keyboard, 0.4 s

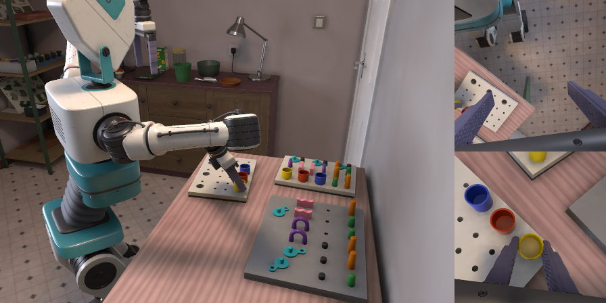R 42 704 1133, 41 89 19, 42 0 -91, 40. L -304 341 1386, 0 100 0, -56 0 83, 128. Camera 1555, 0 45 89, 100 0 0

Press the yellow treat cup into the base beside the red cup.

R> f8 s1 x10
